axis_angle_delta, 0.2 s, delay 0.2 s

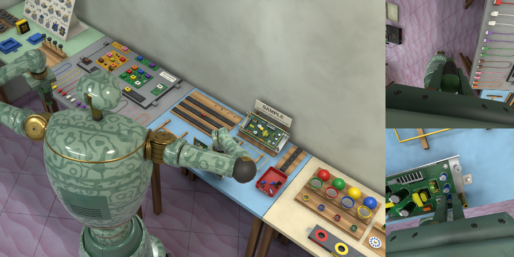R 273 -443 40, 1 0 -100, -50 -87 0, 11. L 337 357 256, 0 -1 -100, 78 -62 1, 29. Base. Camera -897 -521 1602, 66 11 -75, 20 -98 2

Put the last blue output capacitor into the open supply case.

right position: -0.1 0.0 -0.8; rotation: 0.52 0.85 0.11 0.2; gripper: 0.0
left position: 0.0 -0.1 0.1; gripper: 1.9
base: 0.0 0.0 0.0
